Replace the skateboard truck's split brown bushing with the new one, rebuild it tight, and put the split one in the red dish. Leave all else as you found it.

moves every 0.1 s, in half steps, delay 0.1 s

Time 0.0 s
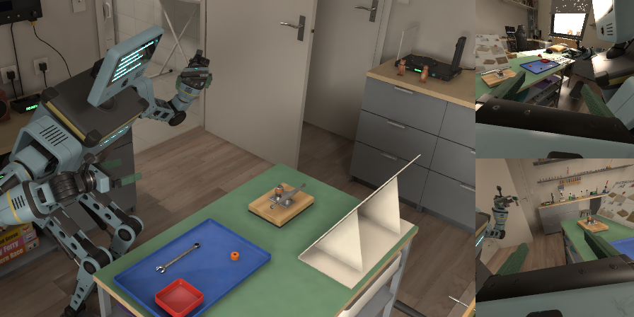C530 R426714593575507566566493425110e313736544 L463698723493508401401511508110e435762796

hold
R500496500 L500496500
R500488500e502498500 L498488500e500490498
R498478502e504490502 L498478500e500480498
R498468502e502478502 L498468500e498470498
R500460500e502468500 L500460502e500460500
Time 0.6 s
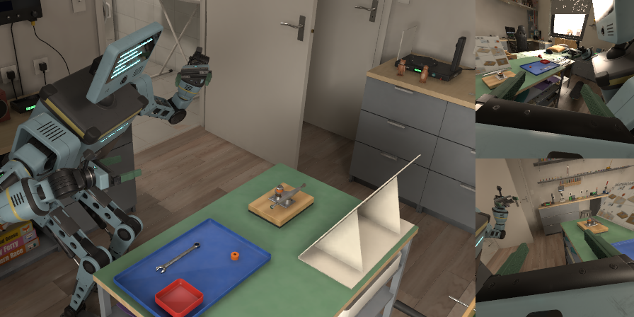C530 R426709593575507565566493425110e314734545 L463693723493507401401511508110e435757795

R500450500e506462498 L500452502e502452502
R500448500e506460496 L500448500500500498500e504448504
R500450500500500498500e504460498 L500448500e504450504
R500456500e502462498 L500454500e502456502
R500462500e502464500 L500462500e500464500
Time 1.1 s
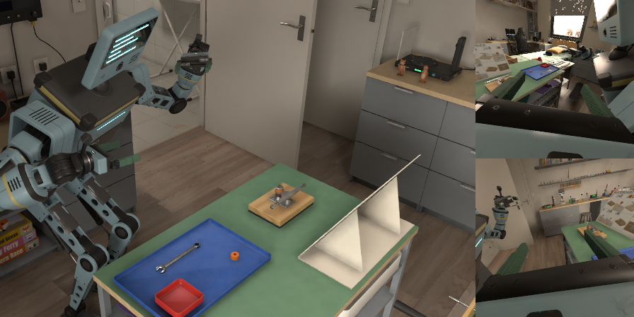C530 R426695593575507566566493425110e315723544 L463680724492508401401512508110e436744796

R500464500e502466500 L500464500e498466498
R500460500e502464500 L500462500e498462498
R500456500e502460500 L500458500e498460500
R500458500e502460500 L500458500e500458500
R500458500e502460500 L500456500e500458500
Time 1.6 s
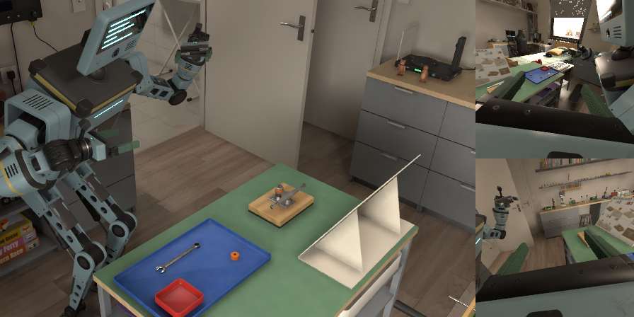C530 R426684593575507566566493425110e316712544 L462668724493508401401512508110e436733796

R500456500e502460500 L500456500e498458500
R500454500498500500500e502456500 L500454500e498456500
R500454500e502456500 L500454500e498456500
R500456500e500456500 L500456500e498458500
R500458500e500460502 L500460500e496460498
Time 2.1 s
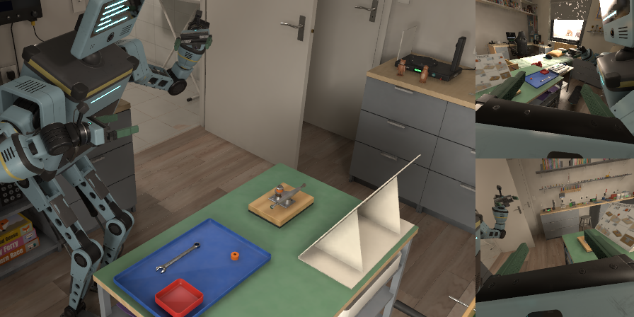C530 R426671593575507565566492425110e316701544 L462656724493508401401512508110e436720796

R500458500e500460502 L500458500e494460498
R500458500e498458504 L500458500e494458498
R500466500e498462504 L502466500e490464496
R502478500e498470508 L502476500e486470493
R502490500502500502500e500484506 L504488498500500502500e488482497
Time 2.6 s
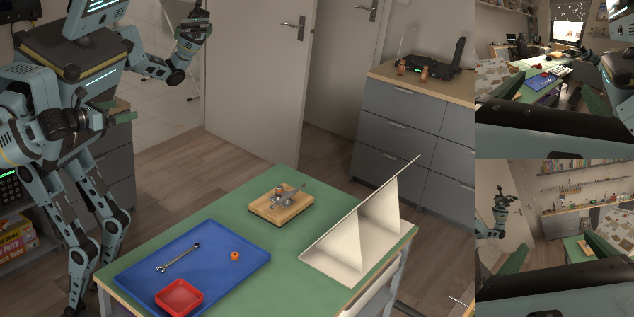C530 R426662593575507565566492425110e316692545 L462646724493507401401512508110e435711795

R502500500e502498502 L504500498
hold
R500496500
hold
hold
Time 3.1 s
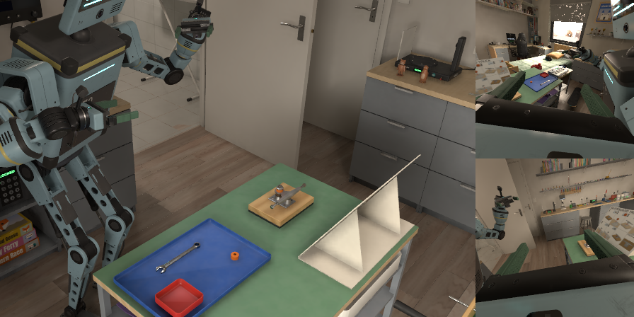C530 R426662593575507565566494425110e316690546 L463646723492507401401511508110e433709795

hold
B504503497
B511509491
B519515485
B526520481
B531525477
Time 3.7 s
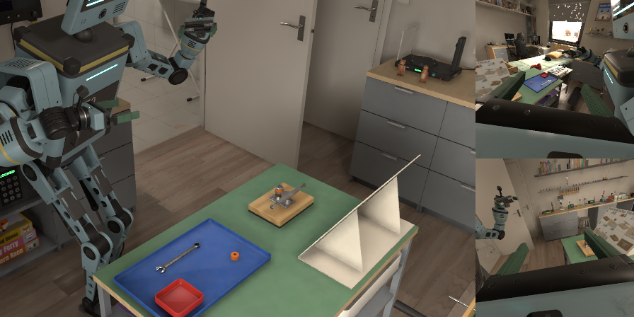C530 R429662593577507563564493423110e318690548 L468646722490507401401512511110e441709794

B536528473
B540531469
B543532467
B544533466
B544534467
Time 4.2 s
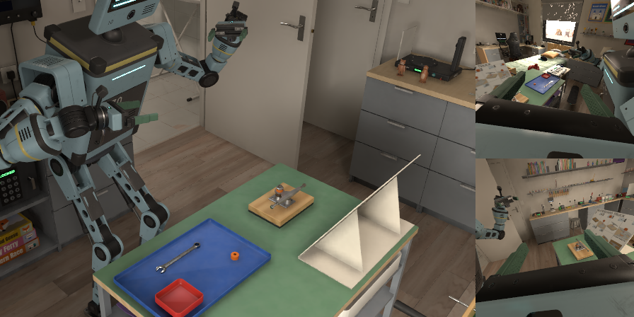C530 R446662591584507554554493416110e331690561 L501646714478507403403511523110e486709788

B543533467
B541531469
B537528472
B532524476
B526520480
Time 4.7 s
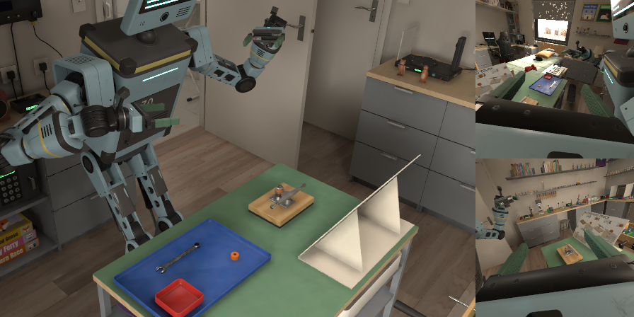C530 R462662586590507544544494410110e344690570 L532646703467507406407511534110e523709778

B519515485
B512510490
hold
hold
hold
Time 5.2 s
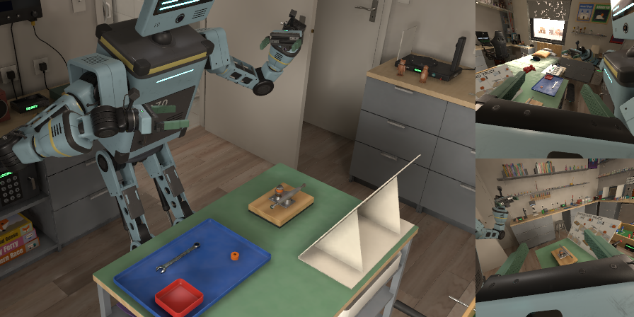C530 R467662584591507540540494409110e347690572 L541646698463507407408511538110e533709775

hold
hold
R528526499504502506460 L505528476507502480460
R548554500509506514460e521478479 L502554450514504461460
R560570497509508518460e541506476 L503566434516508451460
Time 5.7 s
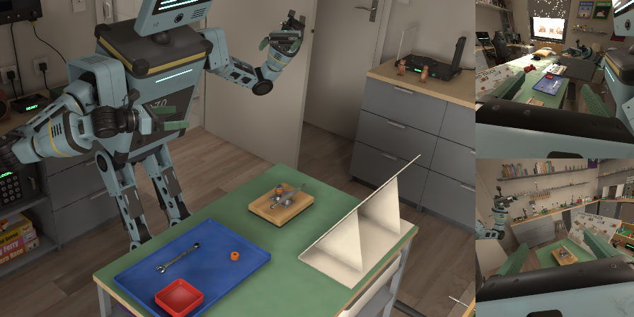C530 R470666585592510539540497408094e349688570 L541650694463514408410520539102e535707775

R566576497509510520460e557530479 L505572430519512445460
R570578497509514524469e561522477 L507576430521514443460
R570580497505518532500e567512473 L505576432521516445460
R564582495500522540500e575512473 L505572436518520449473
R558578493496528544500e585516478 L507566438518522453500
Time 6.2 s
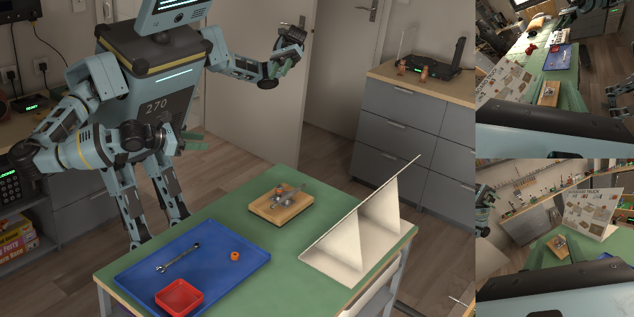C530 R489687584591529529527512404042e367694563 L542670676467548419436551557030e543699769

R558580491492534550500e605518481 L507568438520522455500
R561586487487540559500 L507572434522526453500
R557582487485544559500 L507576432524532453500
R551578488486542551500 L507578430526536453500
R541574490490534538500 L507576430526538455500
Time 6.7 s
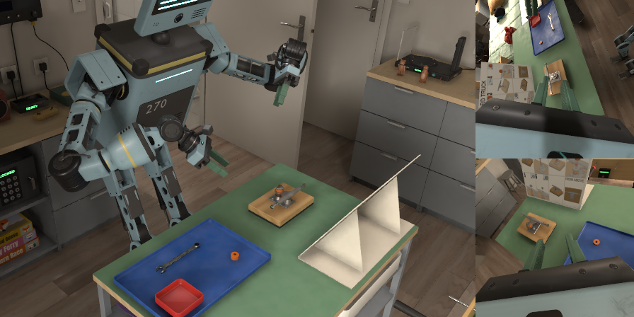C530 R504710581570571496488507401042e401698561 L544690658475576440479556580024e551697747

R532570493495526526500 L505574430528540459500
R526566497497518516500 L503572430528542463500e510480406
R522556499498510506500 L505572432530544465500e506470410
R514542501500504502500 L507572434531544469500e502462410
R506520500 L507570434531546473500e494466404
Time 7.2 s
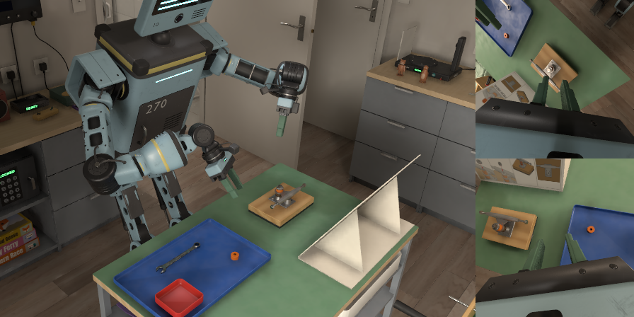C530 R512728580555582482469500405042e412703566 L545711639488595472531531590024e553691722

L507568438529546477500
L505566446525542481500
L504566454519538487500
L504566462510534492500
L501562468506526496500
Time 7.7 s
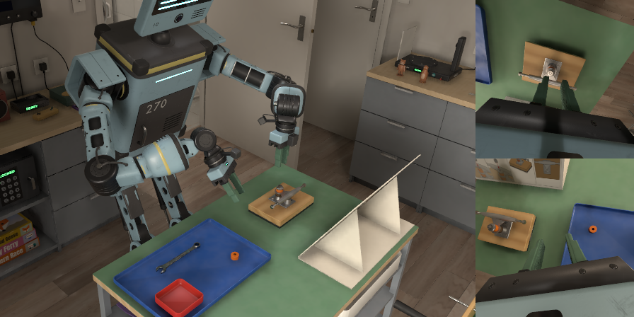C530 R512729580555582483469500405042e413704566 L547730625499600498568502573024e548689701

L501554476
L499540484500504498500
L500520494
L500504498500500500500
hold
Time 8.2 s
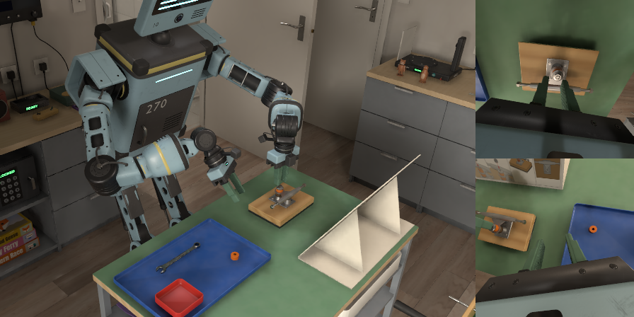C530 R512729580555582483469500405042e413704566 L547740620500600500575500567024e545691697

hold
hold
L502512508500490500500
L501524512502482502500
L502526510502482502500
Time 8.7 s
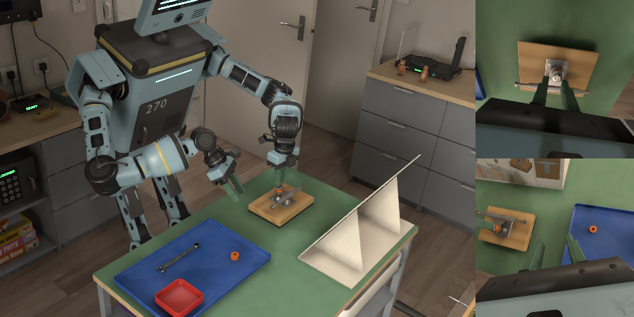C530 R512729580555582483469500405042e413704566 L548742621500600501571500570024e545692698

L500520502500488500500
L500512500
hold
hold
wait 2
L500500500500476500482
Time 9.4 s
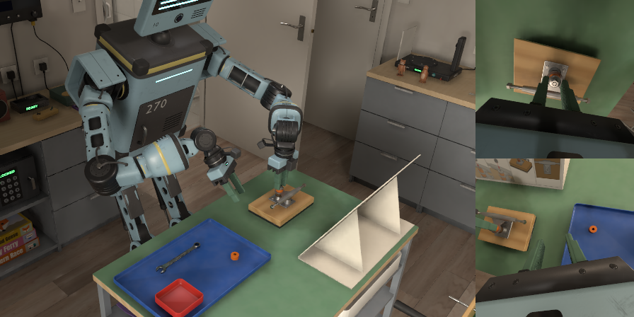C530 R512729580555582483469500405042e413704566 L548746622499600501566500575024e545694699

L500500500500450500500
L500500500500426500500
L500500500502406500500e492518498
L500500500502396500500
L500500500502396500500
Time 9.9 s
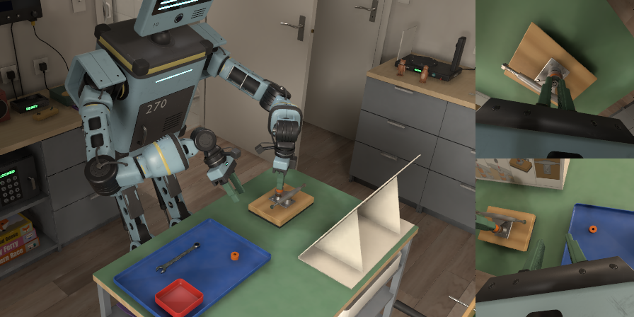C530 R512729580554582483469500405042e413704566 L548745622499600501508499600012e543698698

L500500500502396498500
L500500500502396498500e488520497
L500500500500396500500
L500500500500398500500
L500500502502396500500
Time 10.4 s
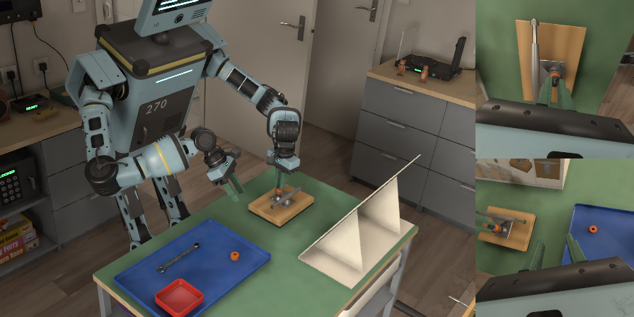C530 R512729580555582483469500405042e413704566 L548745622499600500421499562012e541702697

L500500502502396500500e484520493
L500500502502396500500
L500500502502396498500
L500500502502396498500
L500502502502398500500e478522491
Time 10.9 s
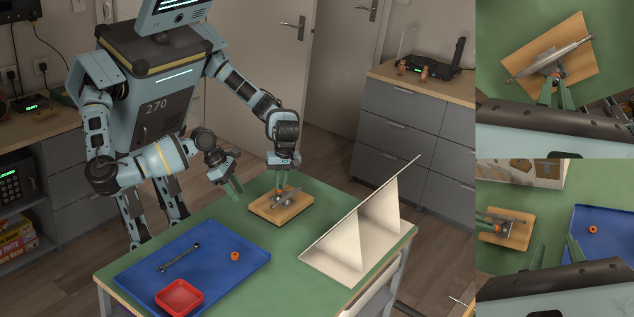C530 R512729580555582483469500405042e413704566 L548745622499600500405500468012e537707696

L500502502502400500500e484514493
L500502502502400500500
L500502502502400500500e502500498
L500502502504400500500
L500502502504402500500e504496500
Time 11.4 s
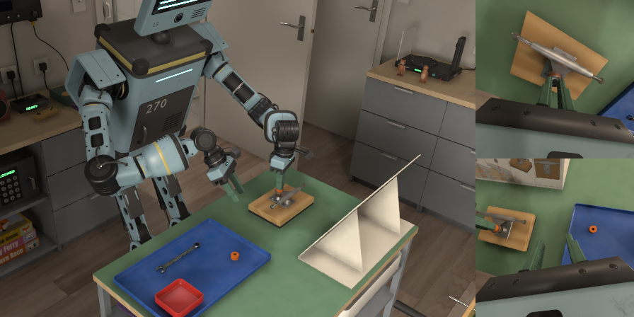C530 R512729580555582483469500405042e413704566 L548745622499600500463500407012e535709695

L500500502502400500500
L500500502502400500500e502498500
L500500502502402500500
L500500502502402500500e500498500
L500500502504400500500
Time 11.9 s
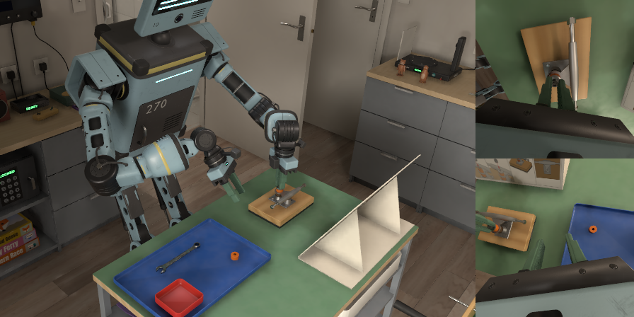C530 R512729580555582483469500405042e413704566 L548745622499600500561500421012e534710695

L500502502504424500500
L500502502502464500500
hold
hold
L500500502500534500510e526476511
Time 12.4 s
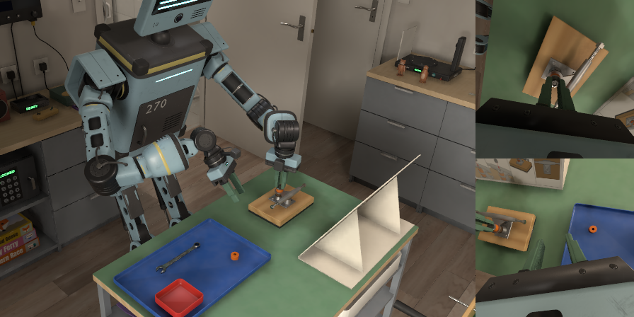C530 R512729580555582483469500405042e412704566 L548745622499600500590501456012e533711694

L500500500500572500509e547448520
L502498500498596500500e543446516
L500498500498610502500
L498500500498616502500
L500500500498620500500
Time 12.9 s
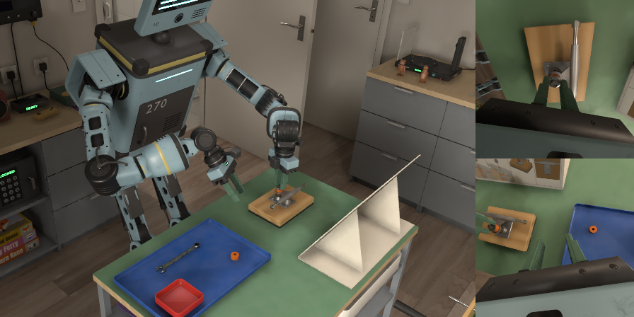C530 R513729580555582483469500405042e413704566 L547745622499600501532501405021e542700698

L500498500498620500500
L500498500500618502500
L500500500500618502500
L502500498498616500500
L500500500498618500500
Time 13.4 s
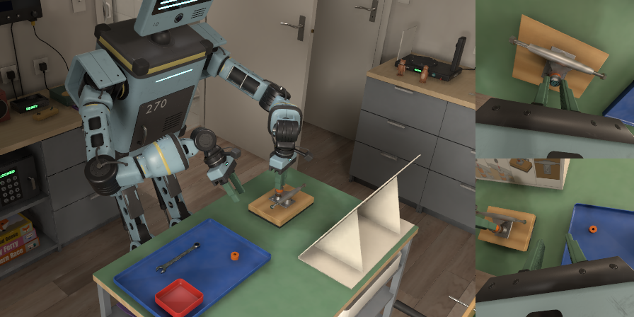C530 R512729580555582483469500405042e413704566 L548745622499600501428500430021e545694698

L500498500498618502500
L500500500498618502500
L500500500498618500500
L500500500498618500500
L500498500498616500500
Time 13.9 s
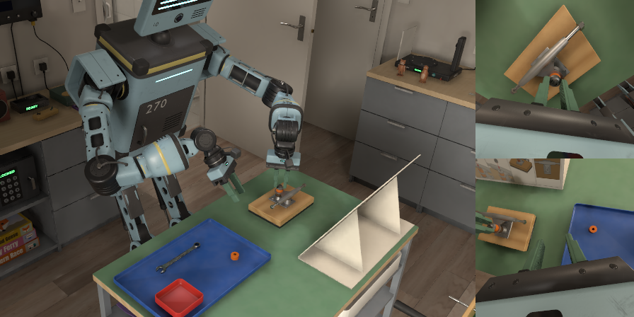C530 R512729580555582483469500405042e413704566 L547745622499600501406499534021e546690699

L500500500500618502500
L500500500500618502500
L500500498498618500500
L500500500498618500500
L500500500500618500500
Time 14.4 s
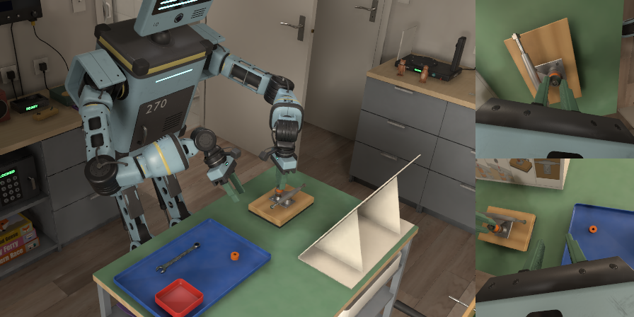C530 R512729580555582483469500405042e413704566 L548745622499600501490499599021e548687699

L500498500500618500500
L500500498498618502500
L500500500498610502500
L500500500500568500500
hold
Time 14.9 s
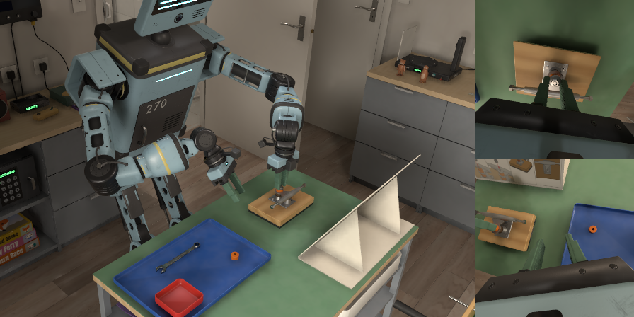C530 R512729580555582483469500405042e412704566 L548745622499600500577501564021e548684699

hold
L500500500500500500500
hold
L500500500500494500485
L500500500500466500500
L500500500500434500500
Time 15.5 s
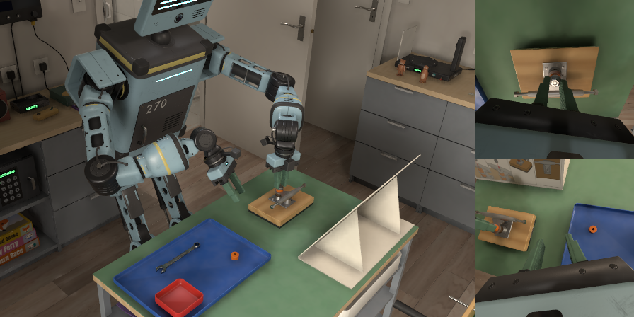C530 R512729580555582483469500405042e413704566 L548745622499600501581500559013e548684699

L500500500502406500500
L500500500502390500500
L498500500500384500500
L498500500500382498500e496518502
L498500500502382500500
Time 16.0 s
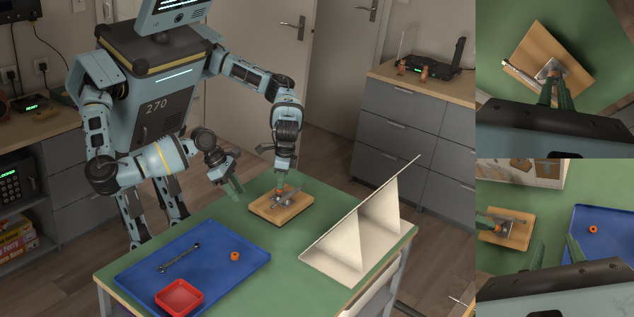C530 R513729580555582483469500405042e413704566 L548745622499600501509499600012e548686699

L498500500502382500500
L498500500500384500500
L498500500500382500500
L500500500502382500500
L500500498502384500500
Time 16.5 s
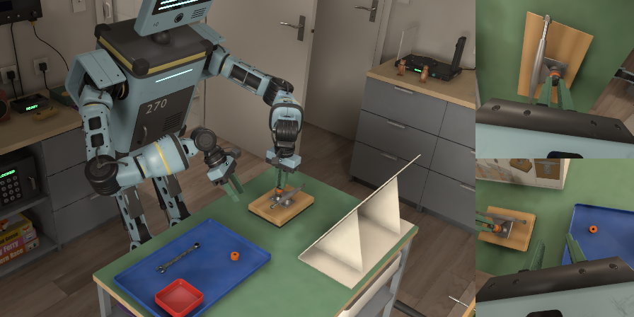C530 R513729580555582483469500405042e413704566 L548745622499600501414499551012e547690699

L500500498502382500500
L500500498500382498500
L500500500500382498500
L500500500502382500500
L500500500502384500500e490522496
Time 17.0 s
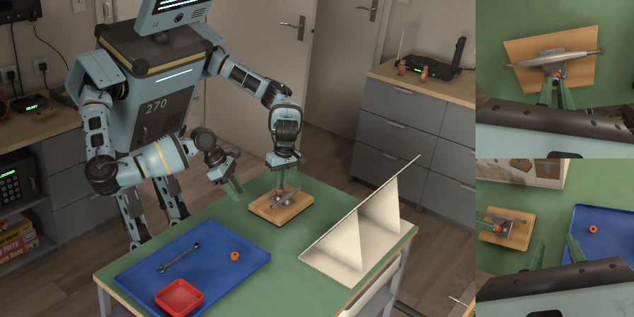C530 R512729580555582483469500405042e412704566 L548745622499600501423500436012e545694699

L500502500502382498500
L500502500502380498500
L502502500502382500500
L502502500502384500500
L502502500502382500500
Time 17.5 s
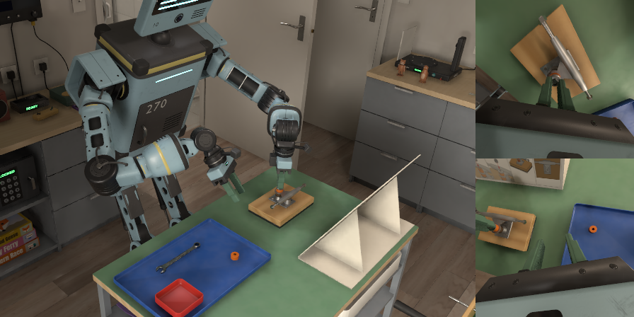C530 R512729580555582483469500405042e413704566 L547745622499600501513501401012e543699698

L500502502502382498500
L500502502502390498500
L500502502502432500500
hold
hold
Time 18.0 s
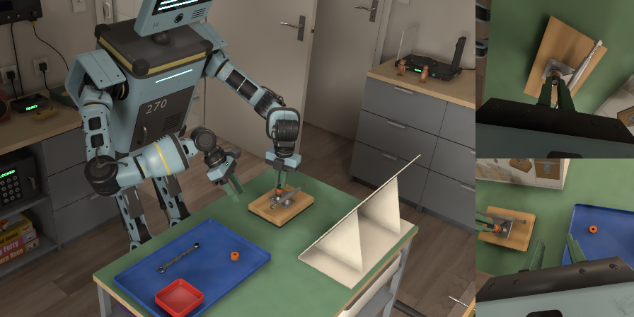C530 R512729580555582483469500405042e413704566 L548745622500600500589500454012e540703697

hold
L500502502500534500510
L500502502500570500509
L500500500500594502500
L500500500500610502500
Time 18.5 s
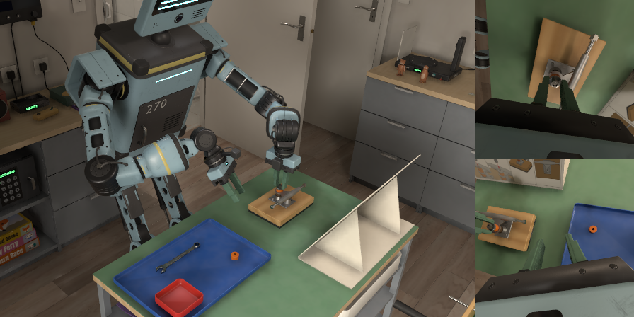C530 R513729580555582483469500405042e413704566 L547745622499600501569501427021e541701698

L502498500498616500500
L500498500498618500500
L500498500498618500500
L500500500498618502500e506488502
L500500500500618502500
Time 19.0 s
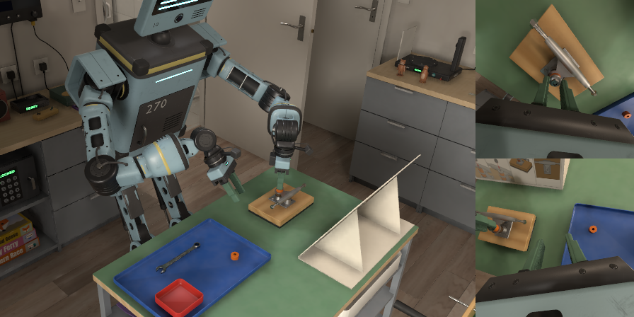C530 R512729580555582483469500405042e413704566 L548745622500600501465500406021e544696699

L500500498498618500500
L500500498498618500500
L500500500498618502500
L500500500498616502500
L500498500498618500500
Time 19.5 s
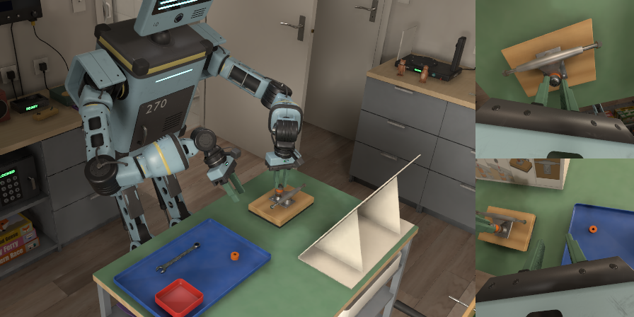C530 R512729580555582483469500405042e413704566 L548745622499600501401499490021e546692699

L500500500498618500500
L500498500500618500500
L500500500500618500500
L500500500498618502500
L500500500498616502500
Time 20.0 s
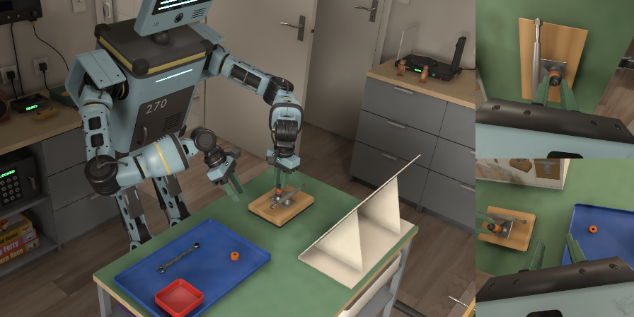C530 R512729580555582483469500405042e413704566 L548745622500600501448499585021e547688699

L500500500498618500500
L500500500500618500500
L500500500500618500500
L500500498498618500500
L500500500498610502500
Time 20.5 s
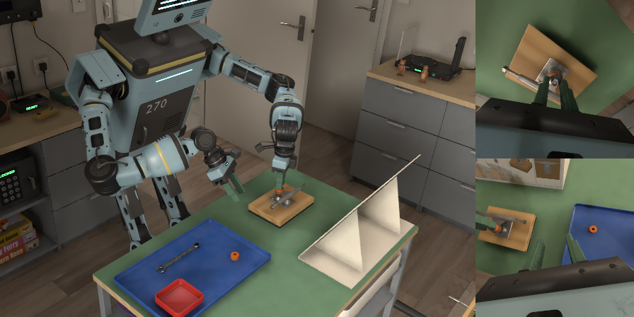C530 R512729580555582483469500405042e413704566 L548745622500600501554500584021e548685699

L500498500500568502500
L500500500500524500500
hold
L500500500
L500500500500494500485
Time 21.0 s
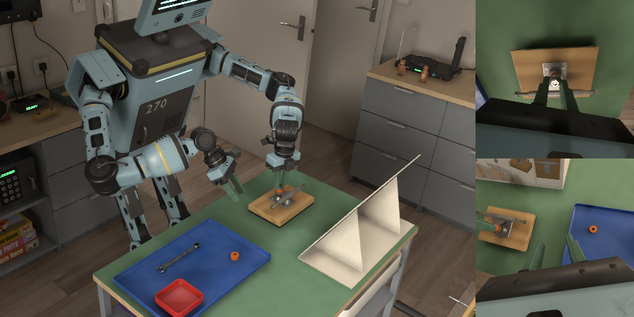C530 R512729580555582483469500405042e412704566 L548745622499600501584501555021e548684699

L500500500500466500500
L500500500502432500500
L500500500502406500500
L500500500502392498500
L500500500502384498500
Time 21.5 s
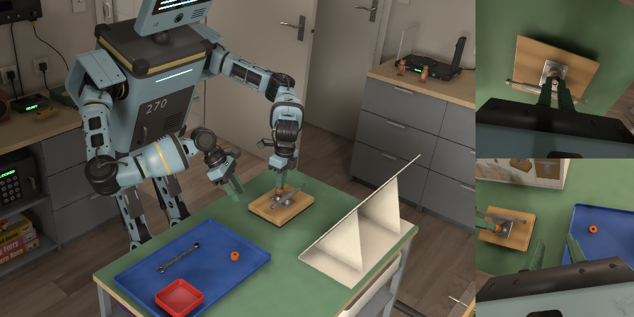C530 R512729580555582483469500405042e413704566 L548745622499600501541500591012e548685699

L500500500500382500500
L500500500500382500500e496518502
L500500500502382500500
L500500500502382500500
L500500500500382498500
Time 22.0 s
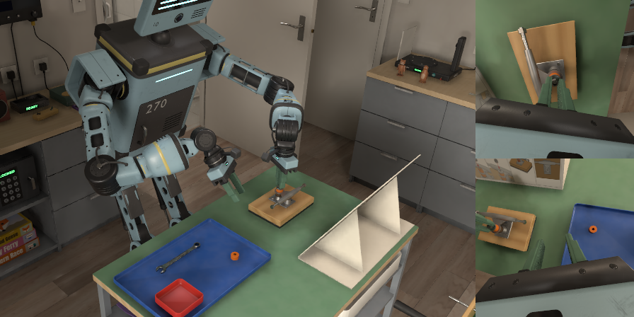C530 R512729580555582483469500405042e413704566 L548745622499600501436499577012e547689699

L500500500502384498500
L500500500502382500500
L500500500500382500500
L500500500500382498500
L500500500502382500500
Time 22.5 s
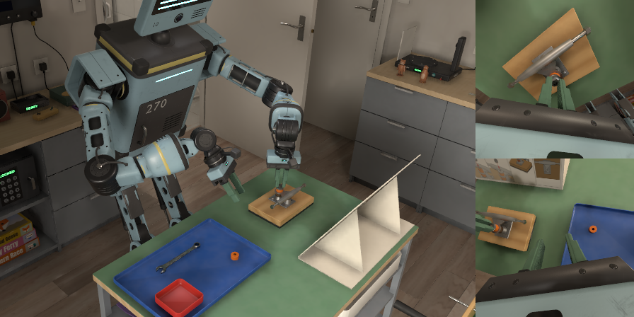C530 R512729580555582483469500405042e412704566 L548745622499600501401499487012e546692699

L500500500502384500500
L500500500502382498500e490522496
L500500500502382498500
L500500500502382500500
L500502500502382500500
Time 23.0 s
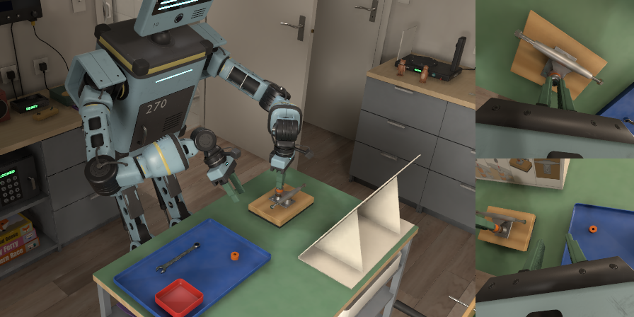C530 R512729580555582483469500405042e413704566 L548744622499600500479500402012e543698698

L500502500502382500500
L500502502502382500500
L500502502502382500500
L500502502502392500500
L500502502502432500500
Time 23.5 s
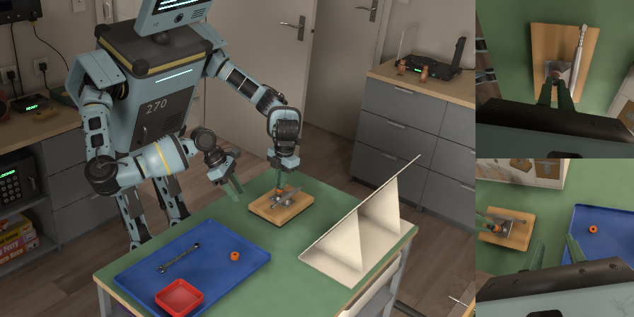C530 R512729580555582483469500405042e413704566 L548744622499600500579500438012e540703697

L500502502502476500500
hold
hold
L500502502500534500510
L500502502500572500509
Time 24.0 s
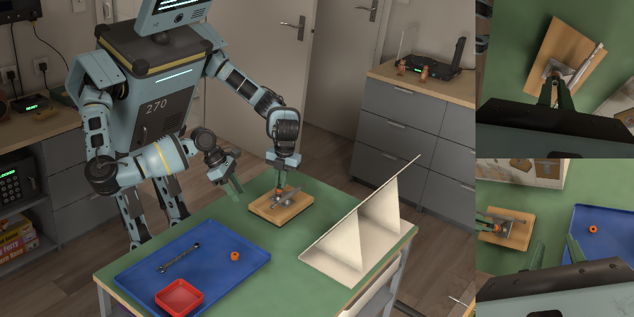C530 R512729580555582483469500405042e413704566 L548744622499600500588501453012e540703697

L500502500500596500500
L500498498500610500500
L500498500500616500500
L500498500498618502500
L500500500498618502500
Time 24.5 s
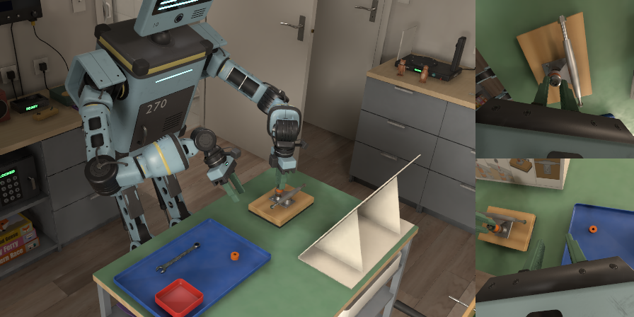C530 R512729580555582483469500405042e413704566 L548745622500600501510501400021e543697698

L500500500498618500500
L500500500498616500500
L500498500498618500500
L500500500500618502500
L500500498500616502500
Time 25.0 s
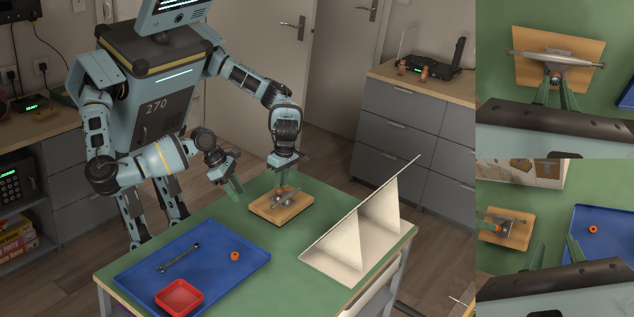C530 R512729580555582483469500405042e413704566 L547745622500600501415500448021e546692699

L500500498498618500500
L500500500498618500500
L500498502498618500500
L500500500500618502500
L502500500500618502500
